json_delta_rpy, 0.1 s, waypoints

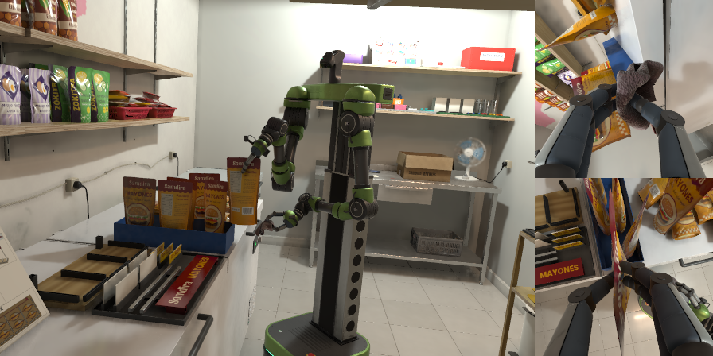R 529 25 1199, 34 -39 -86, -75 -67 1, 0, tips 0 -9 147, 12 2 147, -12 4 147. L 327 -67 916, 94 -31 -14, 4 51 -86, 0, tips 0 11 145, 12 -7 147, -12 -5 147. Base. Camera 1457 1576 1477, -55 -82 -17, -83 55 6

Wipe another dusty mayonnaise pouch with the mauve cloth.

{"right": {"position": {"x": 92.3, "y": -17.2, "z": 3.1}, "rotation": {"roll": 1.5, "pitch": 0.6, "yaw": 7.7}, "grip": 0.01, "thumb": {"thumb_x": 0.0, "thumb_y": 23.7, "thumb_z": -13.0}, "index": {"index_x": 0.0, "index_y": -17.0, "index_z": -8.8}, "middle": {"middle_x": 0.0, "middle_y": -17.1, "middle_z": -9.0}}, "left": {"position": {"x": -0.3, "y": -0.3, "z": 0.1}, "rotation": {"roll": 0.1, "pitch": -0.2, "yaw": -0.3}, "thumb": {"thumb_x": 0.0, "thumb_y": -22.1, "thumb_z": -12.2}, "index": {"index_x": 0.0, "index_y": 20.2, "index_z": -10.3}, "middle": {"middle_x": 0.0, "middle_y": 18.2, "middle_z": -8.8}}, "base": {"forward": 0.1, "left": -0.1, "turn_left": 0.0}}
